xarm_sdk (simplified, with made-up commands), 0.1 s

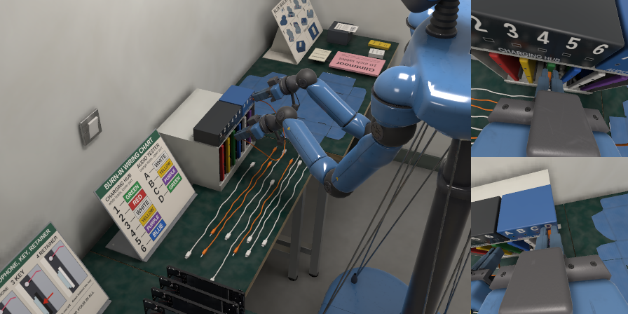R 645 -247 240, 84 0 -55, 0 -100 0, 8. L 645 -75 169, 80 0 -60, 0 -100 0, 8. Base. Camera -48 1467 1395, 33 -71 -62, -91 -41 -1
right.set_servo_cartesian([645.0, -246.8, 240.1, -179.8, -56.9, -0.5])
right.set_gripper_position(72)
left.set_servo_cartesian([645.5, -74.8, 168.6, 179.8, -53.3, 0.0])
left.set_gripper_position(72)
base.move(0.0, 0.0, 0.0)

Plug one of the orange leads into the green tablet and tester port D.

right.set_servo_cartesian([646.1, -246.4, 240.1, -179.3, -57.4, -0.9])
right.set_gripper_position(207)
left.set_servo_cartesian([646.8, -74.5, 169.1, 180.3, -54.0, -0.4])
left.set_gripper_position(208)
